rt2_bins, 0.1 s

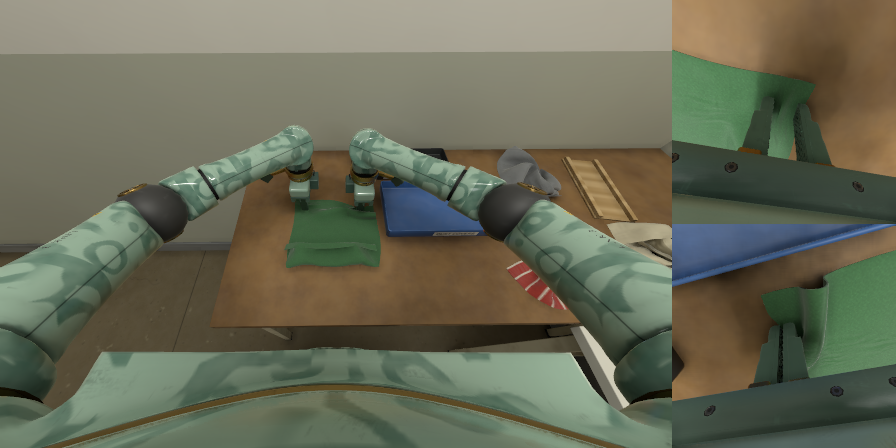R 535 -70 13, -1 -2 -100, -100 0 1, 2. L 548 92 13, 1 1 -100, 100 -1 1, 22. Base. Head 0 58. Camera 139 0 547, 53 0 -85, 0 -100 0

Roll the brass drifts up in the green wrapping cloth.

0 128 128 128 128 128 128 247 127 129 128 128 129 127 213 128 128 128 128 128
